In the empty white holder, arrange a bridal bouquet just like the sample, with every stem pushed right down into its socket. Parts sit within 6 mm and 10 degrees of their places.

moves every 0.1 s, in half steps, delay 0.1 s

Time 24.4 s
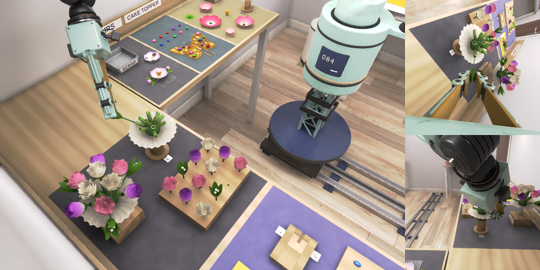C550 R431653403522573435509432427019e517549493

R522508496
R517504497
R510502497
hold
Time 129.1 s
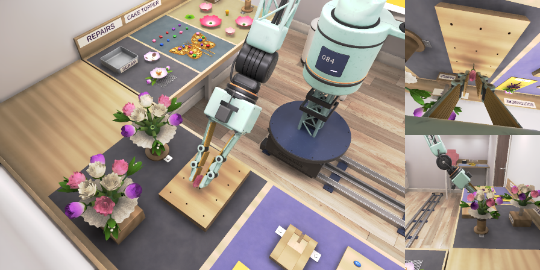C550 R496671358457571444579500439021e573510449

R500432500502500501500
R497414500511494505500
R490414497520486509500
R486428495527482510500
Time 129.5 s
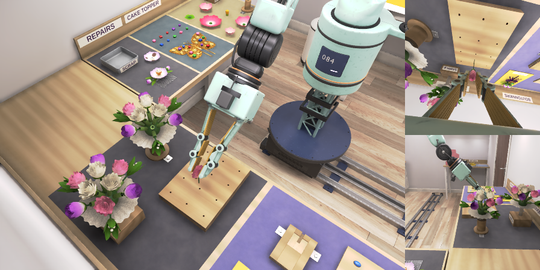C550 R495656358457572446582507443021e579500455

R482442494531482508500
R480454493533480506500
R478456497533480506500
R472460502530478502500
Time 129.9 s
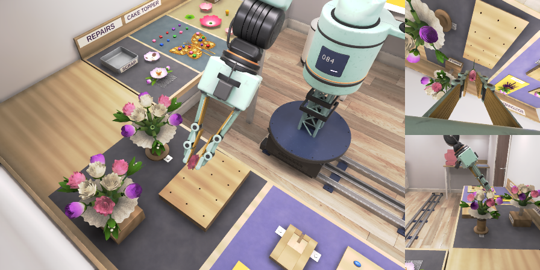C550 R492645357460581458588522459021e583496456

R469464505529478501500
R468466507528476498500
R466466510530474496500
R464468513527474493500
